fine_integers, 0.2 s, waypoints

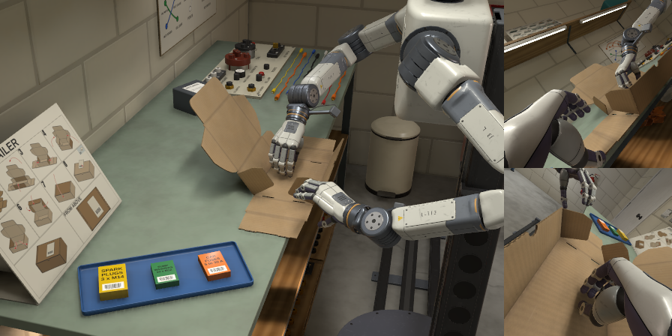R 395 -3 860, 3 19 -98, 12 97 19, 11, tips 15 34 124, 22 60 126, 4 60 125, -12 60 122, -28 62 109. L 282 250 907, 59 -42 -69, -56 41 -72, 68, tips 15 -6 125, 21 -88 125, 4 -88 125, -13 -89 121, -28 -91 109. Base. Camera 100 1541 1704, 22 -85 -47, -97 -26 1
39520,-347,85989,1971,31037,3047,1111,1474,3394,12364,2154,5986,12552,409,6024,12544,-1240,6019,12191,-2757,6207,10923,28219,24974,90654,-11740,23160,-9768,6750,1498,-554,12457,2091,-8815,12524,386,-8794,12548,-1263,-8877,12147,-2761,-9052,10879,0,0,0

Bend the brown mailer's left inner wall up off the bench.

39486,-556,84889,1979,31114,3067,2223,1409,2199,12709,2158,6004,12558,407,6017,12546,-1242,6013,12193,-2751,6204,10925,23939,26644,83260,-15227,19249,-8929,6674,1505,-563,12459,2085,-8755,12545,391,-8760,12475,-1259,-8880,12143,-2759,-9054,10903,-8,70,1
